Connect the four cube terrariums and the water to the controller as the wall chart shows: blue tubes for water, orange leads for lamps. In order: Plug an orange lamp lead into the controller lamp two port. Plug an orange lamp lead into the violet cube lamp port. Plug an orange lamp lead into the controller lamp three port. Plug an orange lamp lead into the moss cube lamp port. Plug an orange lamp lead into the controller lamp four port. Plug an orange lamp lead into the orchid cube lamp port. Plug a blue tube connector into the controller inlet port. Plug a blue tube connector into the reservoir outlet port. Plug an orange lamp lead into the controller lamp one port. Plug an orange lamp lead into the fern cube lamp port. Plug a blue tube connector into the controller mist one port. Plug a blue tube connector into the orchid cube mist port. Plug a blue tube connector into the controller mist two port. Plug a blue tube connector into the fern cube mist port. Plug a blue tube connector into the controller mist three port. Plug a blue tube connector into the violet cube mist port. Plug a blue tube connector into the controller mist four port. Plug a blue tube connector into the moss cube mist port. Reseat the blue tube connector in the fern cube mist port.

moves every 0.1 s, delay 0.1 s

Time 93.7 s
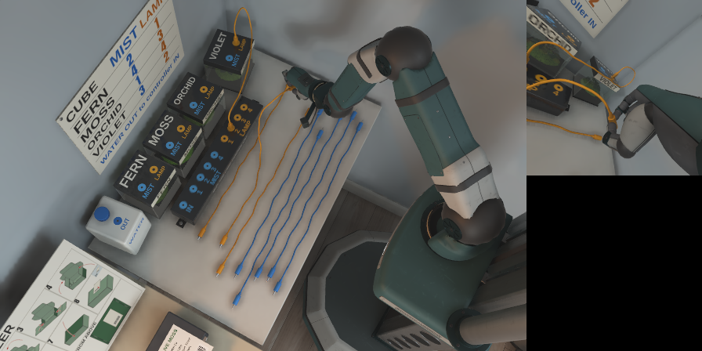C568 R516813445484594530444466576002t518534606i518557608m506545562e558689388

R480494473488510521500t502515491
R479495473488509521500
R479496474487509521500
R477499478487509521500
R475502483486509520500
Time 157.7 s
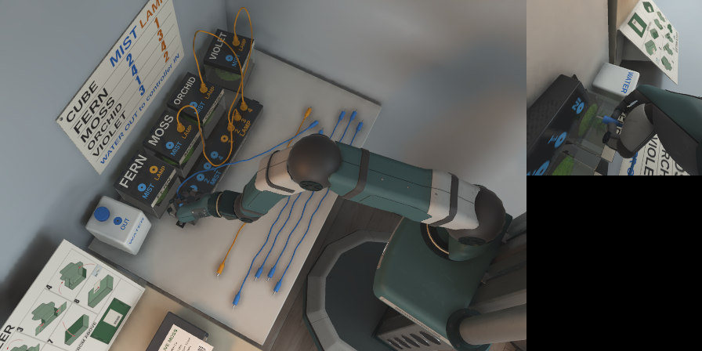C568 R439817363446549568422500438001t518534607i519556609m507545563e519705341

R500506500499500501500
R500510500499501503500
R501513500498501504500
R501515499498501504500
R500512499499501503500
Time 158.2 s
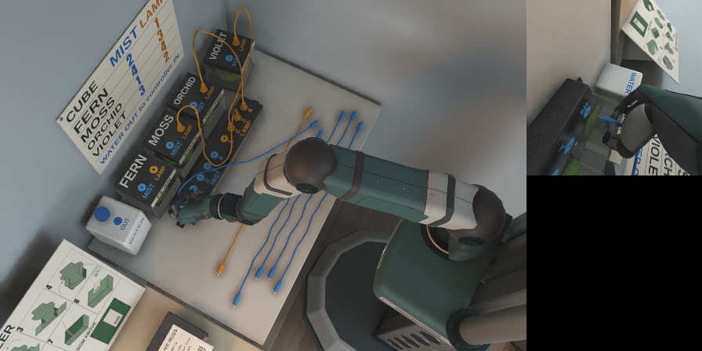C568 R440822363445548568421495439001t518534607i519556609m507545563e518709341

R500510499500500502500
R501507500500500501500
R501505500
R500503500
R500504500
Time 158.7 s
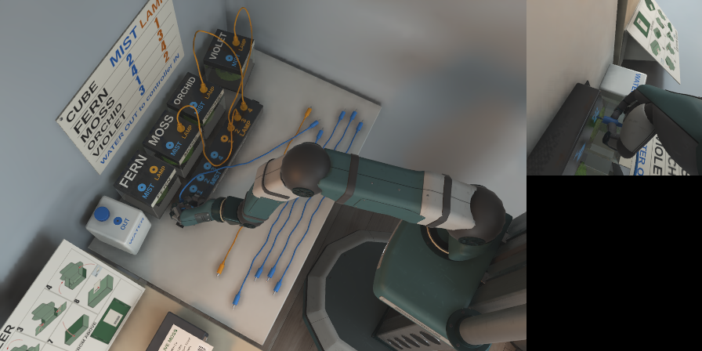C568 R440826363444547568421493439001t518534607i519556609m507545563e516715342

R500504500
R500505500i501491495
Rt501510495i501490494
Rt502512494i502488493
Rt502513493i503487492
